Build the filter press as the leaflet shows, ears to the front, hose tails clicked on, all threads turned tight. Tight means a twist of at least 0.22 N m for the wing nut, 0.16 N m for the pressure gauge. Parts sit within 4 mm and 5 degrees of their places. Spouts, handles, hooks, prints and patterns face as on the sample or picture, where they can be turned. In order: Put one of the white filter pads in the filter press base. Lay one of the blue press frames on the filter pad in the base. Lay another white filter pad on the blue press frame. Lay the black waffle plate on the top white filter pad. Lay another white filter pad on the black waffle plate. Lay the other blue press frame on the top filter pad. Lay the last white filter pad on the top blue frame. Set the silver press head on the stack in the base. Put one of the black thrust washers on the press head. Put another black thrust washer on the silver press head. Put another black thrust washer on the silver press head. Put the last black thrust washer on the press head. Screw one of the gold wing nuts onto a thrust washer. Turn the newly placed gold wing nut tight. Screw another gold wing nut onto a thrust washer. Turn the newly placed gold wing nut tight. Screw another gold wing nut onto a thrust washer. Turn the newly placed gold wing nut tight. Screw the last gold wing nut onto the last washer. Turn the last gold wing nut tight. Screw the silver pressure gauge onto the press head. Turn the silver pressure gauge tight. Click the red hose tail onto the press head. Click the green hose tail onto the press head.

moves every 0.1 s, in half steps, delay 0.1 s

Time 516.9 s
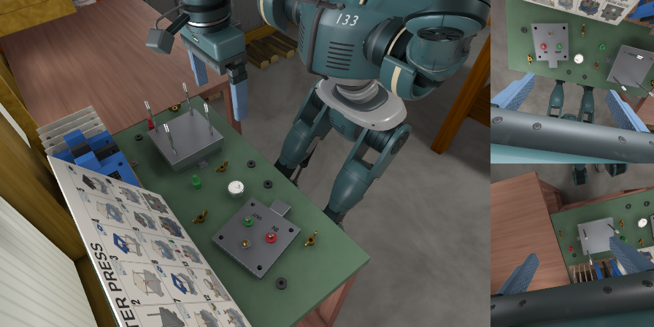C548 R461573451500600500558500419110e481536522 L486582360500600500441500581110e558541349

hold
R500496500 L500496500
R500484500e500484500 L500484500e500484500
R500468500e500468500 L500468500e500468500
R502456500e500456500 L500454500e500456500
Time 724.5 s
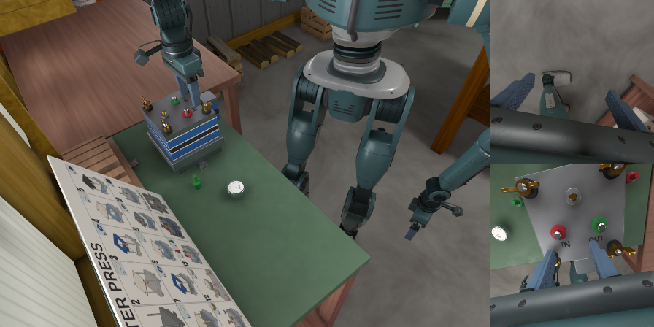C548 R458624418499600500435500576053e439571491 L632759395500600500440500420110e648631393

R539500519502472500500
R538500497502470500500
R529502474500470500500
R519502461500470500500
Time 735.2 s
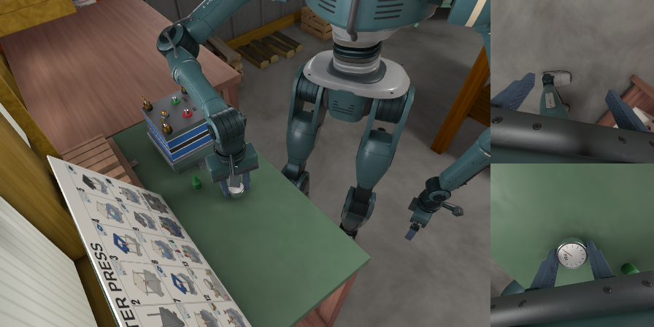C548 R484663371500600500406500465043e452600438 L632759395500600500440500420110e648631393

R500492500500500500490
R500484500500500500490
R496468503500498500500
R489454508
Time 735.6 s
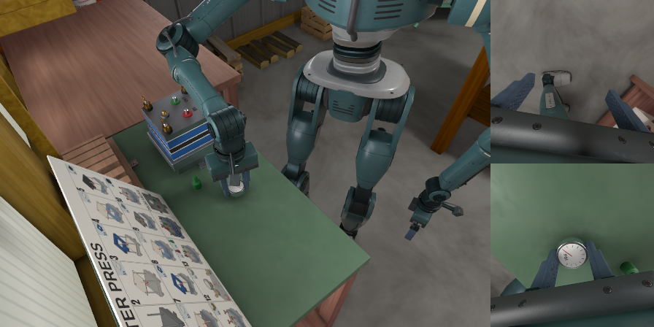C548 R484661371500600500406500465043e451598438 L632759395500600500440500420110e648631393

R472440518500494500500
R460428528500492500500
R448422536502490500500
R445418538502488500500
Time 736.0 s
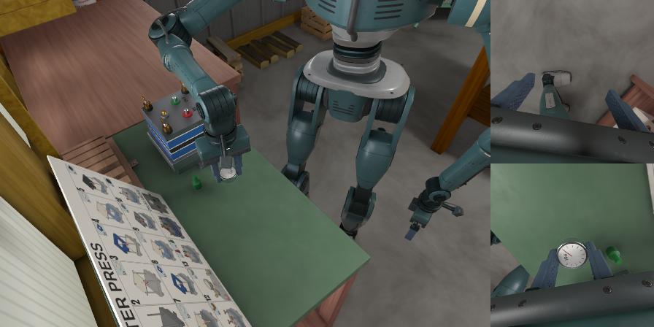C548 R478647375500600499408500460043e445591445 L632759395500600500440500420110e648631393

R443418540500488500500
R443416542500488500500
R444418544502488500500e475450550
R446420546502490500500
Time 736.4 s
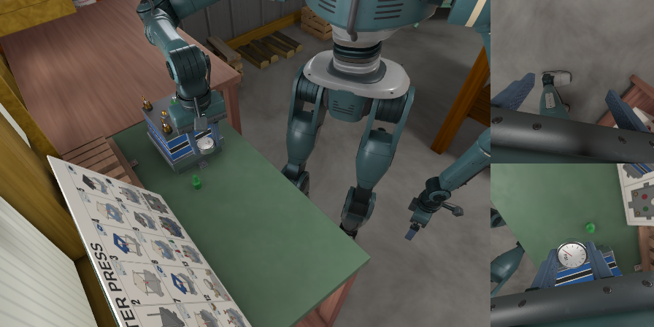C548 R466630384500600500412500453043e440582455 L632759395500600500440500420110e648631393

R448420550500492500500
R451424553500492500500
R451440553500492500500
R452462549502492500500
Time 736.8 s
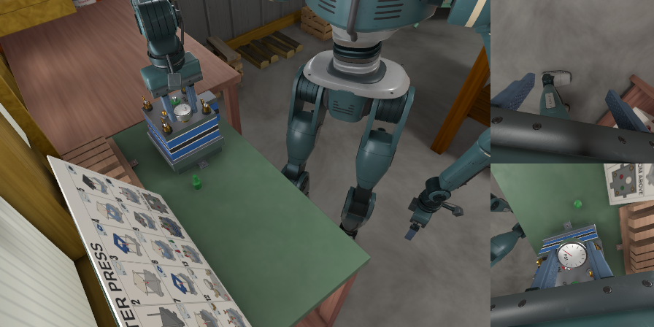C548 R455614395500600500415500447043e437574467 L632759395500600500440500420110e648631393

R454492545502490500500
R457518540500490500500
R461536536500492502500
R466542531500492502500
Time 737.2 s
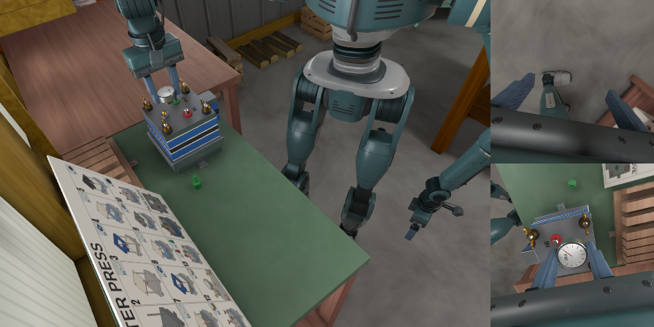C548 R446613404500600500419500441043e437572478 L632759395500600500440500420110e648631393

R475536524500494500500
R482526517500496500500
R491516509
R495508505500498500500
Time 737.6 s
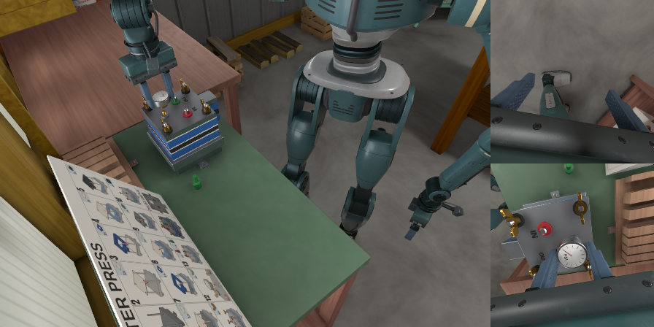C548 R441620409500600500421500438043e438572483 L632759395500600500440500420110e648631393

hold
hold
hold
R502502498
R502506498
